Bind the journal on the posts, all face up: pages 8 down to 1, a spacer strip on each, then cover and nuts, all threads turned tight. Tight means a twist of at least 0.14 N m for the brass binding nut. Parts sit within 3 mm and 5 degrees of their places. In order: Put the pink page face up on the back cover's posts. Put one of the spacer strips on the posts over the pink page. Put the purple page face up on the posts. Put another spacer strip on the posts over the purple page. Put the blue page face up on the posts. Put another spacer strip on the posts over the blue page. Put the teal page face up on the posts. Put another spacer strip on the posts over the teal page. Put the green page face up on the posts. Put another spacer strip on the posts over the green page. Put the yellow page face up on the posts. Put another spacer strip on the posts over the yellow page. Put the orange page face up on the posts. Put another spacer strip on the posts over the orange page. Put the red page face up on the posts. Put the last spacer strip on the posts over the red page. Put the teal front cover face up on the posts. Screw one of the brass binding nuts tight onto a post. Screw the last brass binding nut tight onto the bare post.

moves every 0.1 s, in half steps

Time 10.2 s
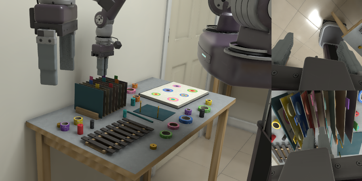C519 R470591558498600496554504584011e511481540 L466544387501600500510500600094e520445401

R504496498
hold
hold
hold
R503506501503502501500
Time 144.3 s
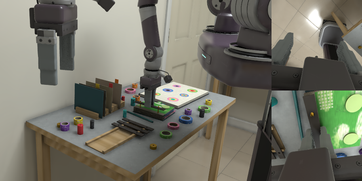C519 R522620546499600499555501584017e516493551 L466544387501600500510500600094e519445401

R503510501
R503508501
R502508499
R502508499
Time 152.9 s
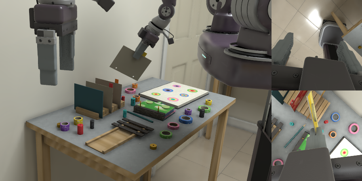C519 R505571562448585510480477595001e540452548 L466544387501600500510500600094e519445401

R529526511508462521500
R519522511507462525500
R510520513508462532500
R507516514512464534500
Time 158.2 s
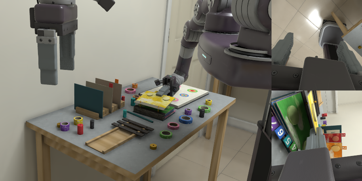C519 R534614563447523418487403482001e569541579 L466544387501600500510500600094e519445401

R501506497
R502506499
R502506499
R501506497
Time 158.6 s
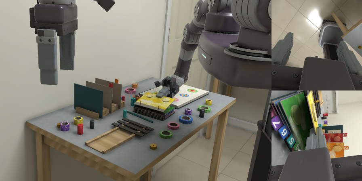C519 R534616563447522418487403482001e569543577 L466544387501600500510500600094e519445401

R501506497
R504504498500500500522
hold
R502498499
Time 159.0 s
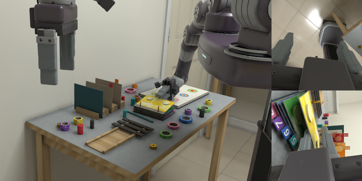C519 R534617563447522418487403482023e570545577 L466544387501600500510500600094e519445401

hold
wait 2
R509492509
R516486519
R520478528
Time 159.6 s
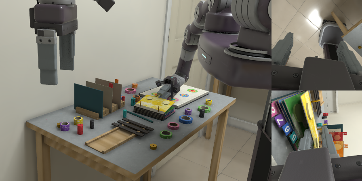C519 R536615566447523418487403482023e571545577 L466544387501600500510500600094e519445401

R519470531497502499500
R507460523493508494500
R490450516486514489500
R469444506477522480500
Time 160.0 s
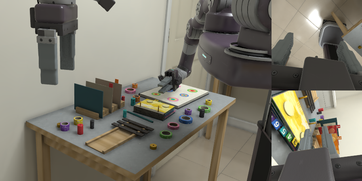C519 R537608571443521420481402488023e573538581 L466544387501600500510500600094e519445401

R452444496469530471500
R443446487462534467500
R441450482459534464500
R441458477458532462500
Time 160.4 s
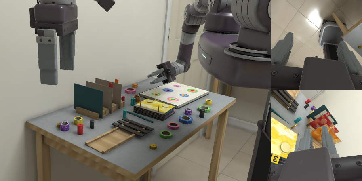C519 R523596568428516432457413525023e569524584 L466544387501600500510500600094e519445401

R443466472459532460500
R449474467460530457500
R454482462459528455500
R459492455460526452500
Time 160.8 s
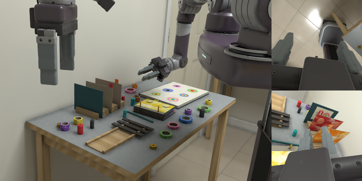C519 R511591561421523443442444559023e562512583 L466544387501600500510500600094e519445401

R465500448461524450500
R471504443463520449500
R479510437465518448500
R487518431466518445500
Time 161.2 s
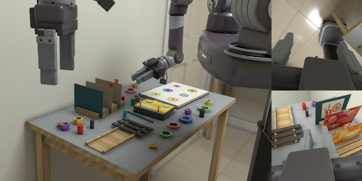C519 R505593548424539447439487578023e551503580 L466544387501600500510500600094e519445401

R494522426469516444500
R503526421472514440500
R509528421476512440500
R517532419482512438500
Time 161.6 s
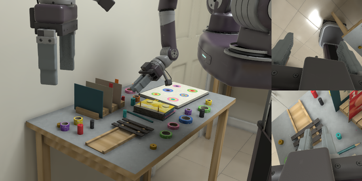C519 R505600531441559445452529583023e538498572 L466544387501600500510500600094e519445401

R523534418487512435500e418482443 Le500500500
R529534425496512435500
R530538433503512437500
R526538443512514441500
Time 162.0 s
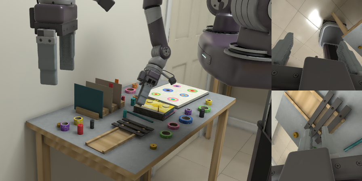C519 R511608515470581449481547586023e520494556 L466544387501600500510500600094e519445401

R518534454519518447500
R505532469525522455500
R492528479528526465500
R482524484527530474500
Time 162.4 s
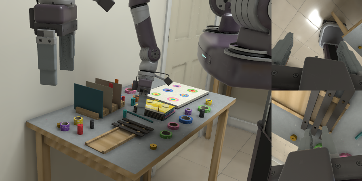C519 R511615509490595470511531594023e507493532 L465544386501600500510500600094e519445401

R473520489526532481500
R468518488523534487500
R465518488521536492500
R470516488519534493500
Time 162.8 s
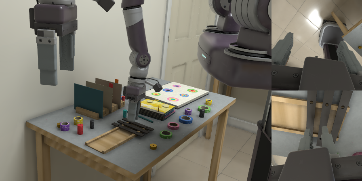C519 R503620506494599488538513592023e503493515 L466544386501600500510500600094e519445401

R474514488515530495500
R482514491515526495500
R490514493513524494500
R495514494508522494500
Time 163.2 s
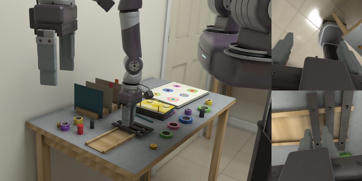C519 R500623503498600499556502583023e503496505 L466544386501600500510500600094e519445401

R497514495502518495500
R501508497499510498500
R503502501
R501498502500500500500
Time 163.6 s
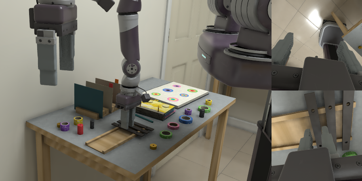C519 R500625503499600499561501579023e502498503 L466544386501600500510500600094e519445401

hold
hold
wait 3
R502500504
hold
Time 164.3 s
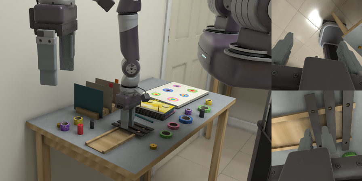C519 R499625503500600500561501579023e502498503 L466544386501600500510500600094e519445401

hold
hold
R508492507
R515488517
R527486538
